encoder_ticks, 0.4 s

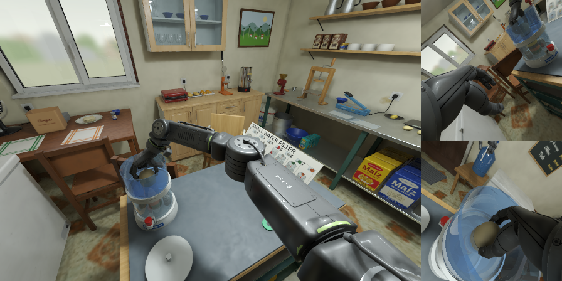R joints 87 13 -88 48 117 -66 -55, 631 -8 237, 0 0 -100, 11 99 0, 53, tips 12 7 104, 20 72 106, 5 72 105, -8 33 55, -18 33 50. L joints 108 99 -114 124 83 -32 2, 460 350 261, 28 -12 -95, -87 39 -31, 40, tips 12 -13 104, 20 -66 105, 5 -65 105, -9 -33 56, -18 -32 50. Torso joints 796. Base. Head -26 32. Camera 135 -37 668, 76 -37 -53, -44 -90 0
3039,2196,1047,2595,3374,1299,1421,53,12,7,104,20,72,106,5,72,105,-8,33,55,-18,33,50,3281,3174,755,3455,2989,1685,2070,40,12,-13,104,20,-66,105,5,-65,105,-9,-33,56,-18,-32,50,796,0,0,2048,1753,2413

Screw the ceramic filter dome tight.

3171,2276,816,2893,3111,1570,2211,35,14,27,102,20,63,105,5,63,103,-8,33,53,-18,33,48,3283,3175,757,3455,2991,1682,2069,40,13,-13,104,20,-66,105,5,-66,105,-9,-33,55,-18,-32,50,795,0,0,2048,1754,2413
